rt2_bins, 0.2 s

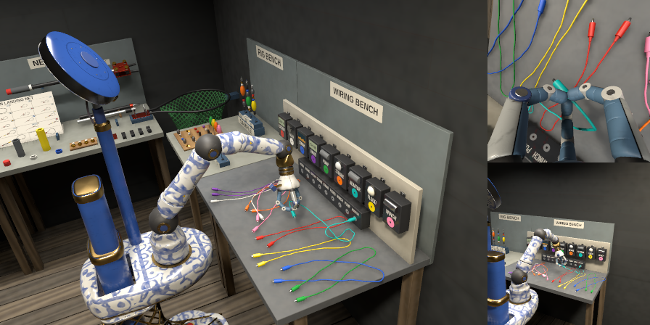R 550 -96 925, -9 -39 -92, 8 91 -40, 3, tips 0 -11 129, 9 2 132, -8 2 133. Base. Camera -45 -1334 1930, 28 83 -49, 92 -37 -10

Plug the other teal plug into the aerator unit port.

0 141 115 137 121 131 191 255 128 130 127 126 127 127 130 127 127 128 128 128
